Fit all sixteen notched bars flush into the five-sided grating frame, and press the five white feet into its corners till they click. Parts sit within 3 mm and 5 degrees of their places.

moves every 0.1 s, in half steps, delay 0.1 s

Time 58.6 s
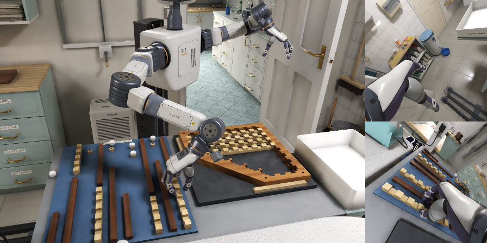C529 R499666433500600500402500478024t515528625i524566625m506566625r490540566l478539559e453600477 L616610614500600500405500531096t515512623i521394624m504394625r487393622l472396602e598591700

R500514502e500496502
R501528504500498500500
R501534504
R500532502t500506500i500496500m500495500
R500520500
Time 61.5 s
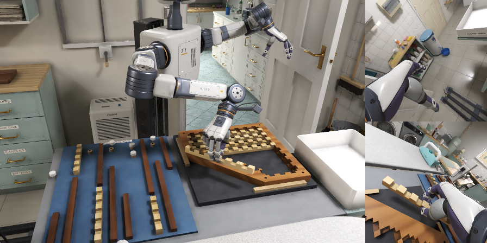C529 R533654461496599485449485415013t515534624i524562625m507562625r490542556l478541551e468593477 L616610614500600500405500531096t515512623i521394624m504394625r487393622l472396602e598591700

R556500548494462501500e535494505
R554500548494464501500e537490506
R556498548492462501500e540490508
R556500546492462499500e538494508
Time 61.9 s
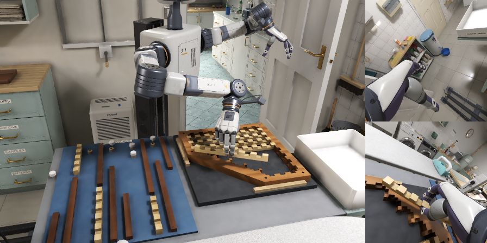C529 R546654472500598479476479405013t515534624i524562625m507562625r490542556l478541551e478591478 L616610614500600500405500531096t515512623i521394624m504394625r487393622l472396602e598591700

R556500546492462499500e533496507
R554504546494462501500e532496507
R552508544494464501500e534500509
R549512541494466499500e532502509
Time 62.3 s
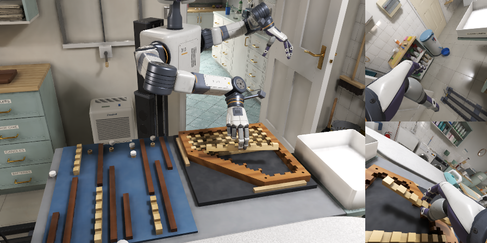C529 R556654480505597475499475403013t515534624i524562625m507562625r490542556l478541551e483591480 L616610614500600500405500531096t515512623i521394624m504394625r487393622l472396602e598591700

R540520534494472499500
R526530522496480499500
R514528512498490500500
R505516503500496500500
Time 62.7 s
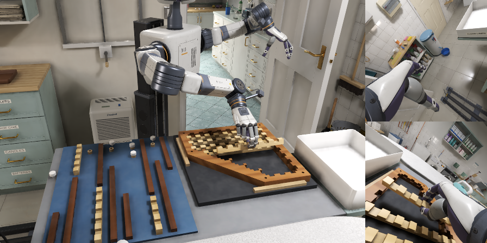C529 R565659487511596472519471406013t515534624i524562625m507562625r490542556l478541551e490593481 L616610614500600500405500531096t515512623i521394624m504394625r487393622l472396602e598591700

hold
hold
hold
hold
